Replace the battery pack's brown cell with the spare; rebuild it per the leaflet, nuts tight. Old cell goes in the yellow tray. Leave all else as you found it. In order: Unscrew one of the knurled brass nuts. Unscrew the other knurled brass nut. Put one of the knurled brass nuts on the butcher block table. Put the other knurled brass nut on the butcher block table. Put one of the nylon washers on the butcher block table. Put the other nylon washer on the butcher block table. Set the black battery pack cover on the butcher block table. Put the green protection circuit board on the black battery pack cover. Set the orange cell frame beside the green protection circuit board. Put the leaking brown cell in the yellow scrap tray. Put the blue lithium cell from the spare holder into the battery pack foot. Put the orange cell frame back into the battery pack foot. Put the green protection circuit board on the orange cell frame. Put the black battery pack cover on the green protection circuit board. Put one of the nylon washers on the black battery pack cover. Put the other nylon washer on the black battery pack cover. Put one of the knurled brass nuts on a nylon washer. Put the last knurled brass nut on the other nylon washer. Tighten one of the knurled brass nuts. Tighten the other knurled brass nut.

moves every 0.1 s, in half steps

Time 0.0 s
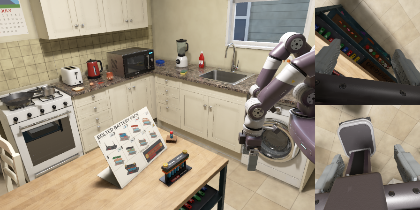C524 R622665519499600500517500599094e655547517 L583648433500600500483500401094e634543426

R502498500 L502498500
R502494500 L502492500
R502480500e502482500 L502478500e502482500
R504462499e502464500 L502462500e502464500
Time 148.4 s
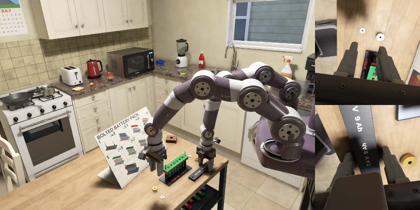C524 R554708499500600501430499572054e576585500 L489671451500600500430500572036e538565437

hold
R502498500500500500478
hold
hold
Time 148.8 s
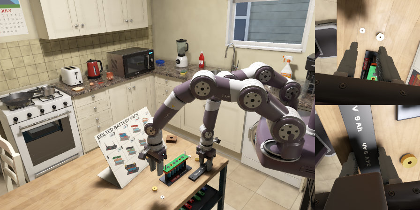C524 R554708499500600501430500572038e576585500 L489671451500600500430500572036e538565437

hold
hold
R504500500500500500492
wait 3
R502476502
R498452500
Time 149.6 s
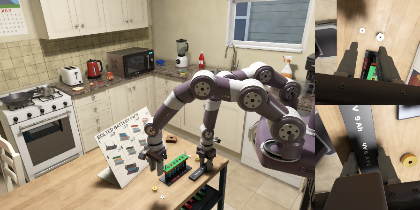C524 R555707499500600501430500572038e576583500 L489671451500600500430500572036e538565437

R470432491
R445420482
R431412478
R431414478
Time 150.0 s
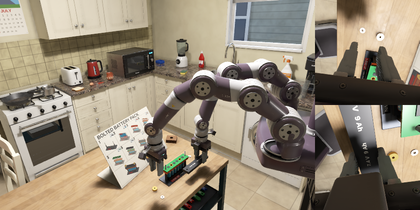C524 R545691496500600501430499572038e578572498 L489671451500600500430500572036e538565437

R431424478498500500500
R431436476
R439460480
R451482484
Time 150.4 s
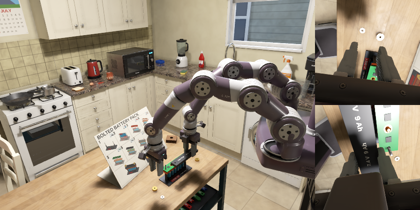C524 R530678491500600500430500572038e578570496 L489671451500600500430500572036e538565437

R474496491
hold
hold
R504498502
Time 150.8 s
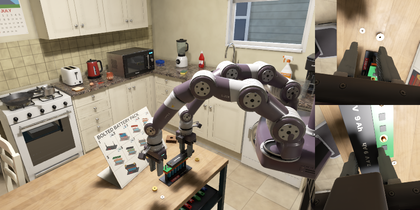C524 R527677490500600500430500572038e577572495 L489671451500600500430500572036e538565437

R500498502
R492500510
R485502521
R477502529500502500500
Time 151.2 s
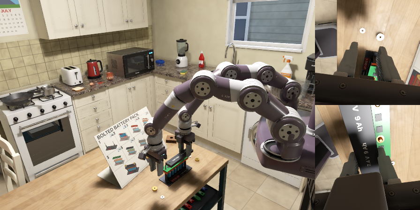C524 R525678492500600500430500572038e576573496 L489671450500600500430500572036e538565437

R475500529
R483504523
R492508512
R498504504
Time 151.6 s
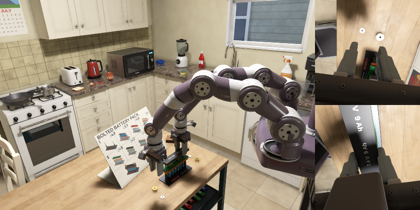C524 R520679497501600500431500572038e574577499 L489671451500600500430500572036e538565437

hold
hold
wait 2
R504500500
hold
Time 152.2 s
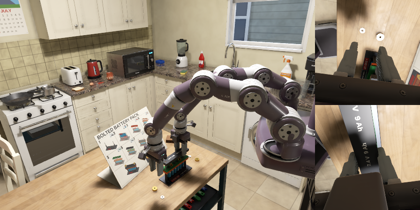C524 R520679497500600500431500572038e574578499 L489671451500600500430500572036e538565437

R504504500
R502508502
R502510502
R502510502
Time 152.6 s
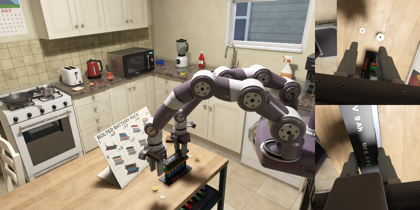C524 R520681497500600500431500572038e573579499 L489671451500600500430500572036e538565437

R504510500
R504508500
R504508500
R502508502
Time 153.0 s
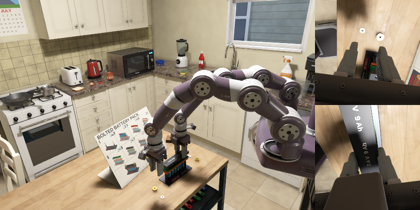C524 R520684497500600500431500572038e573581499 L489671451500600500430500572036e538565437

R502510502
R502510500
R504510500
R504508500
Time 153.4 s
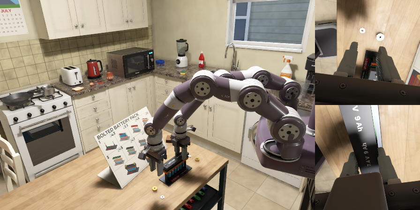C524 R520686497500600500431500572038e573583499 L489671451500600500430500572036e538565437

R504508502
R502508502
hold
R502500500
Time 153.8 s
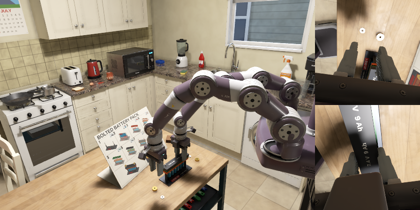C524 R520688497500600500431500572038e572585499 L489671451500600500430500572036e538565437

hold
hold
R504498500500500502512
hold
hold
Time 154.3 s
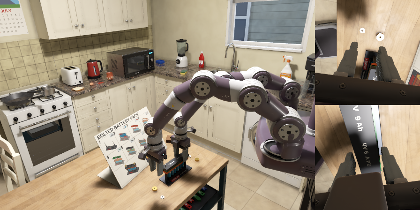C524 R520688496499600500431499572050e572584499 L489671451500600500430500572036e538565437

hold
R502500502
hold
hold
hold
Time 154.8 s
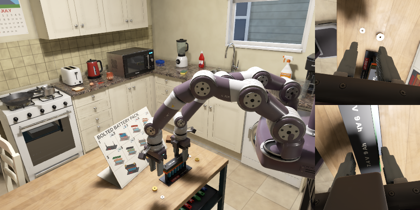C524 R520688497500600500431499572050e572584499 L489671451500600500430500572036e538565437

R504474500 L506522500
R506452504500500500497 L510548500
R515448524 L514576500
R525460545500500498495 L514592500
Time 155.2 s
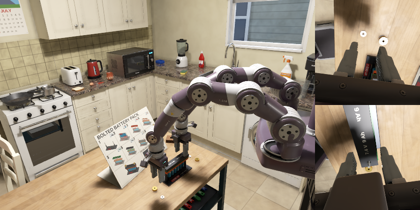C524 R522680500499600500431499572043e574578500 L491683450500600500430500572036e535572438

R536478565 L516600499
R540496577500500500497 L516596499
R540526575 L514578500
R538552565 L512554500
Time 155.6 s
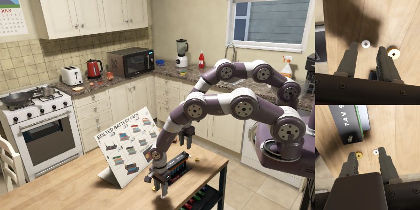C524 R529682515499600500431500572040e577573509 L493702450500600500430500572036e532586439

R534572555 L506526500
R530580547500500500496 L504508500
R525576541
R519562535
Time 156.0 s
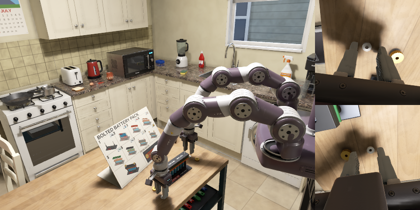C524 R535698524500600500431500572036e575583516 L493704450500600500430500572036e532589439

R515544522
R508528512
R504514504
hold
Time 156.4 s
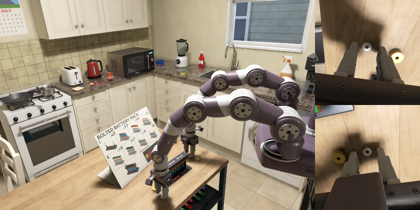C524 R536704527500600500431500572036e575589518 L494704450500600500430500572036e532589439

hold
hold
R504512500 L502512500
R504524500 L502524500
R504522500 L502522500
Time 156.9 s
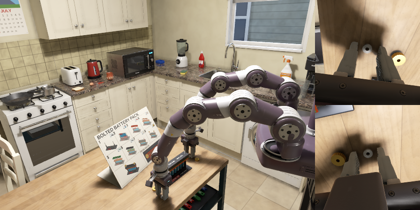C524 R536707526500600500431500572036e574592518 L494707450500600500430500572036e531592439

R500512500 L502512500
L504504500
R504500500 L504500500
hold
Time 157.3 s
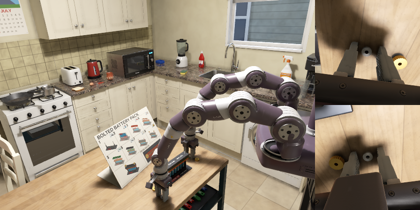C524 R536708527499600500431499572036e574593518 L493709450500600500430500572036e531594439

R502500500500500498476 L502500500500500500476
hold
hold
R504500500
hold
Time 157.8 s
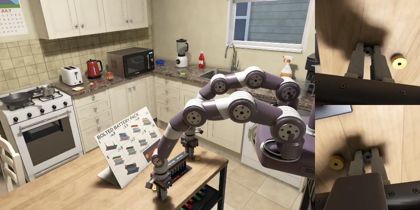C524 R536708527500600500431500572017e574594518 L493709450500600500430500572017e531594439

R504500500500498500494 L504500500500500500494
hold
R502500500500500500500
hold
R502496500 L504496500
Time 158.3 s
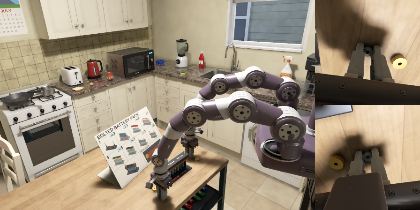C524 R536708527500600500431500572017e574594518 L493709450500600500430499572017e531593439

R502476500 L504476500
R500452496 L502450506
R491428472 L507426532
R484414446 L516414560
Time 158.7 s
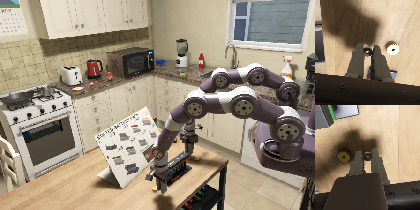C524 R534698523500600501431499572017e575586516 L494698454499600500430499572017e533585440

R478406439 L518408571
R478408441 L518408567
R478418443 L516416566
R480430445 L516428566
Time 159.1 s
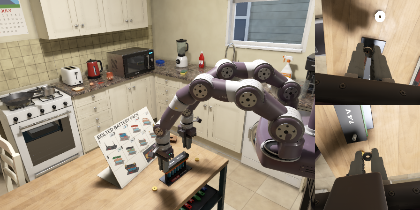C524 R530680510500600501431499572017e577573508 L498680468499600500430499572017e539572448

R480450449 L514448560
R485468456 L512468550
R491484472 L507484530
L504494512
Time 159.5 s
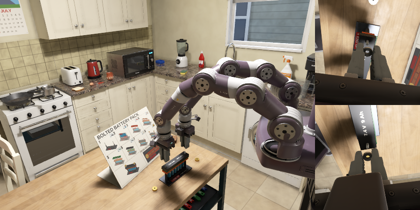C524 R527674503500600500431500572017e578569502 L499674477500600500430500572017e543568453

L504498502
hold
R502500502 L504500500
R502512500 L502510500
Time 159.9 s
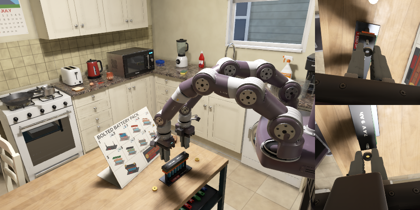C524 R527674503500600500431500572017e577569502 L499675477500600500430500572017e543568453

R500522500 L502522500
R500526500 L502526500
R502524500 L502524500
R502514500 L502514500
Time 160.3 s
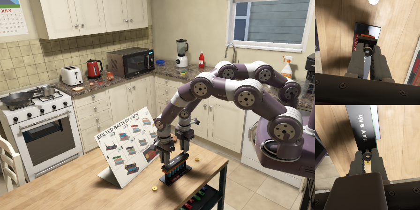C524 R526680503500600500431500572017e576573502 L499680477500600500430500572017e542572453

hold
hold
hold
hold
hold
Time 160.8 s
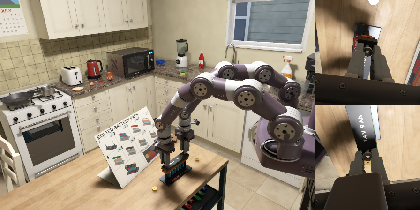C524 R526680503500600500431500572017e576574502 L499680477500600500430500572017e542572453

R504500500 L502500500498500500500
R504504500 L502504500
R502508500 L502508502
R502510500 L502508502
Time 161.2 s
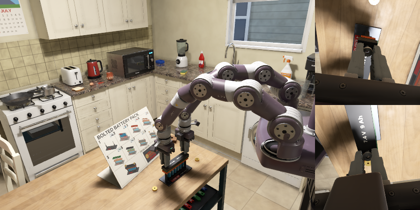C524 R526681502500600500431500572017e575575502 L499681477500600499430500572017e541573454

R502510500 L502508500
R504512502 L502514500
R502512502 L502512500
R502510500 L502510500
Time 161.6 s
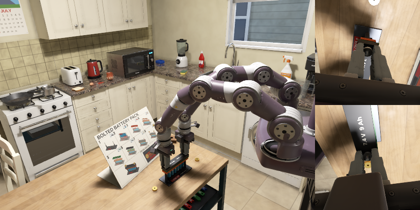C524 R526684503500600500431500572017e575577502 L499684477500600500430500572017e541575454

R504508500 L504508500
R504504500
hold
hold
R502500500500500500512 L502498500500500500512
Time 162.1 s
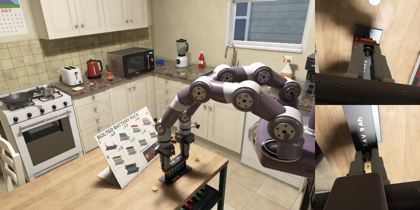C524 R526685502500600500431500572017e575578502 L499685477500600500430500572017e541576454

hold
hold
hold
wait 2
R504478500 L502486502
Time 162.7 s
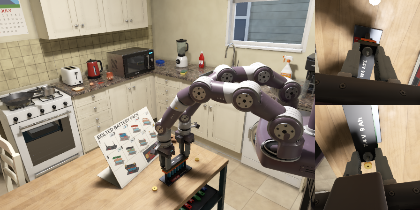C524 R526685502500600500431500572029e575578502 L499685477500600500430500572029e540576454

R506458504500500500505 L498476498500500500506
R523464515 L483480481
R545492529500500500509 L467498461500500500505
R557528538 L461528457
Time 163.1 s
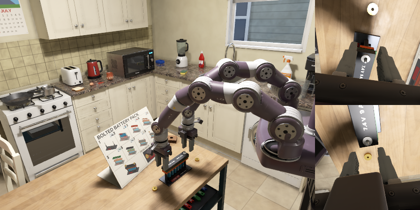C524 R532680506500600500431500572038e577571504 L494683472500600500431500572038e539575451

R559558542500500500504 L463554461500500500504
R557578540 L465570465
R551584534 L467574465
R541570527 L475562471
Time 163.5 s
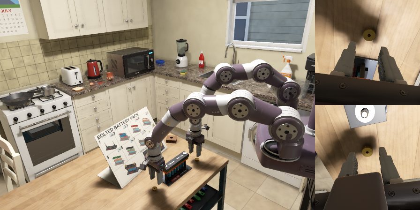C524 R543697514500600500431500572042e577578510 L487698464501600500430501572042e533590447

R531550519 L483544479
R518524509 L492522488
R508506504500500500503
hold
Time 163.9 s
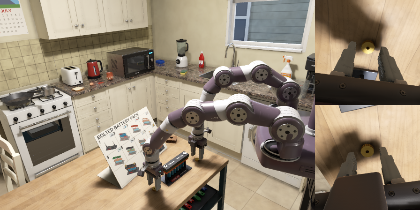C524 R546702516500600500431500572045e576582512 L485702462500600500430501572042e532596445

hold
hold
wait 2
R502512500 L502510502
R502524498 L502522502502500500500
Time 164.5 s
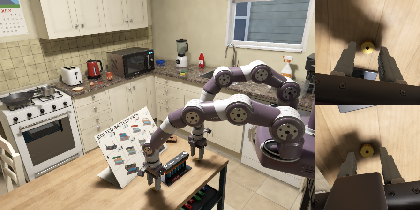C524 R545703516500600500431500572045e576583512 L485703462500600500430500572042e532597445

R502528498 L502526502
R500522500 L502522502
R502516500 L502516502500500502500
R502510500 L504512500
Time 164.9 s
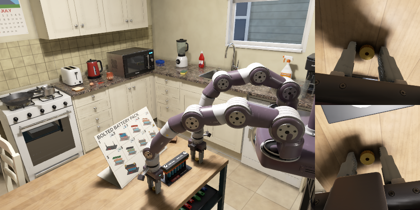C524 R545708516500600500431500572045e575588512 L484708462500600500430500572042e532602445

R504506500
hold
L502502500500500500503
R504502500500500498476 L502502500500500500479
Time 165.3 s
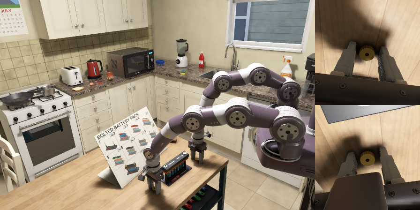C524 R545709516499600500431499572045e575588512 L484709462499600500431499572044e532603445

hold
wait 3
R502502500500500500495 L504502500500500500495
hold
hold
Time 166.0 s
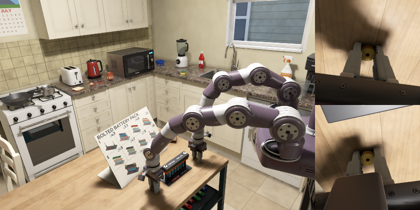C524 R545709516500600501431499572025e575588512 L484709463499600500431499572025e532603445

R502480500 L504478500
R500454498 L506450502
R484428487 L514418514
R469416475 L531404523
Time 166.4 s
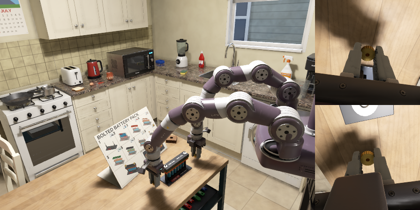C524 R543698514500600501431499572025e576581511 L486698464499600500430499572025e532593446

R461408471 L537398531
R457408469 L537402533
R451418466 L539418537
R447430464 L541434539
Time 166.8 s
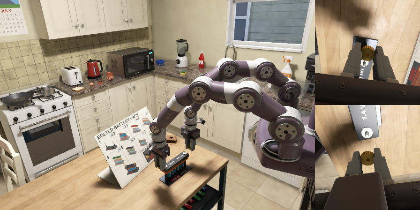C524 R533680507500600501431499572025e578570506 L494679471499600500430499572025e538575449

R455448467 L539454537
R467466475 L535470533
R484484487 L523484521
R496494496 L510492508
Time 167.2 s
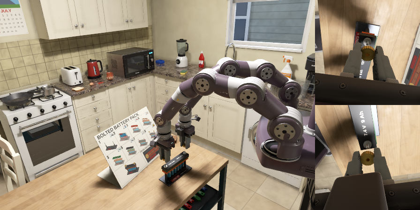C524 R527674503500600501431500572025e578569502 L499674477499600500430500572025e543568453

hold
hold
R502512500 L502510500
R500522498 L502522500
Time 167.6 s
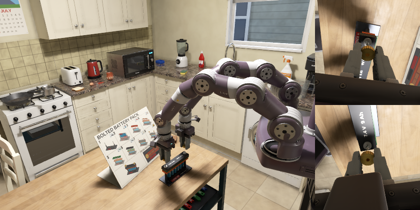C524 R527676503500600500431500572025e577570502 L500676477500600500430500572025e543568453

R500526498 L502526500
R502524500 L502522500
R504514500 L504514500
hold
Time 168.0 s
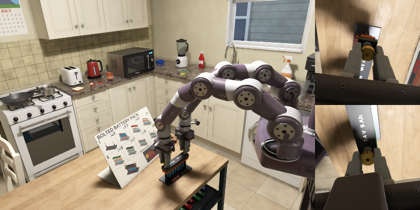C524 R526680503500600500431500572025e576574502 L499680477500600500430500572025e542572453

hold
hold
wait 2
R502500500 L502500500
R502504500 L502502500
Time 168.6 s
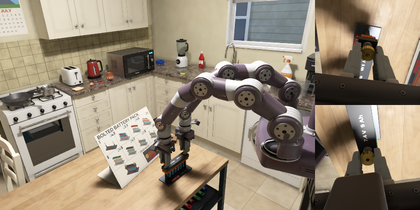C524 R526680502500600500431500572025e576574502 L499680477500600500431500572025e542572453

R502506500 L502506500
R502508500 L502508500
R502508500498500500500 L504508500
R502508500 L504506502
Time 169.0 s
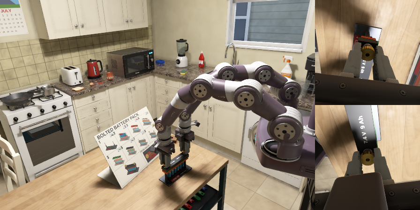C524 R526682502500600500431500572025e575575502 L499682477500600500431500572025e541574454

R502506500 L502506500
R502504500 L502504500
hold
hold
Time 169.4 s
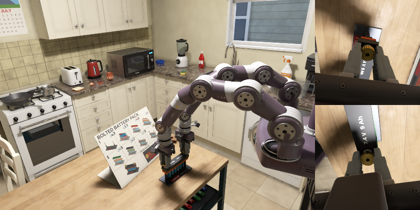C524 R526683502500600500431500572025e575576502 L499683477500600500431499572025e541575454

R502500500500538500500 L502500500500524498500
R502502500500576500500 L502500500500546498500
R502502500502594500500 L502500500500556500500
R502500500502596500500 L502500500500558500500
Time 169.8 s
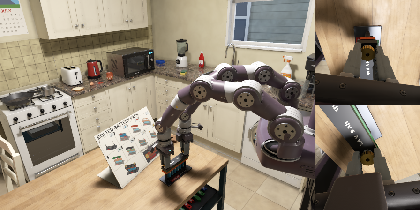C524 R526683502500600500468500595025e575576502 L499683477500600500452500588025e541575454

R502500500500596500500 L502500500500558500500
R502500500500596500500 L502500500500558500500
R502500500500596500500 L502500500500558500500
R502500500500596500500 L502500500500558500500
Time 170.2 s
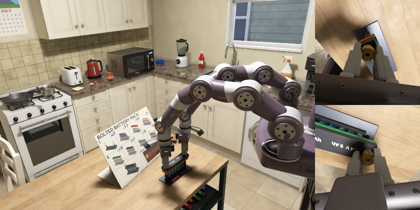C524 R526683502500600500537500593025e575576502 L499683477500600500492500600025e541575454

R502500500500596500500 L502500500500556500500
R502500500502590500500 L502500500500554500500
R502500500500558498500 L502500500500534500500
hold
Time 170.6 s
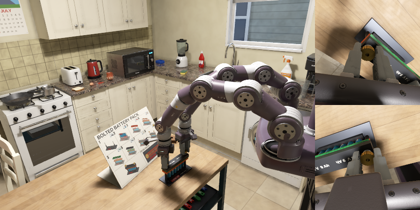C524 R526683502500600500582500557025e575576502 L499683477500600500527500596025e541575454

R502500500500502500500 L502500500500502500500
hold
hold
R502502500500456500510 L502500500500456500510
